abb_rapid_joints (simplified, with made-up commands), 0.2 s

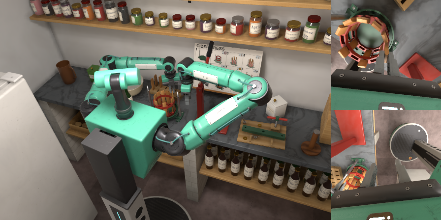R joints 132 43 -102 128 -55 86 -27, 380 -145 360, -1 0 -100, -95 -31 1, 42. L joints 94 29 -93 98 92 -89 104, 589 89 191, 1 2 -100, 58 -81 -1, 8. Torso joints 705. Base. Camera -611 -712 1341, 60 44 -67, 50 -86 -11
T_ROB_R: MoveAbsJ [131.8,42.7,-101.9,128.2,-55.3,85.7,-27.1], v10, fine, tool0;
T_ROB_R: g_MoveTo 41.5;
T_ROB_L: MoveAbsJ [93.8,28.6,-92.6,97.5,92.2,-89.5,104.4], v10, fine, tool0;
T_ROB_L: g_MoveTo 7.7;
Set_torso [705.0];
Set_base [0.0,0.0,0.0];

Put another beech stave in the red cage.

T_ROB_L: MoveAbsJ [91.7,28.6,-93.5,97.5,90.1,-87.9,104.4], v150, fine, tool0;
T_ROB_L: g_MoveTo 0.0;
Set_base [-0.1,0.2,0.0];
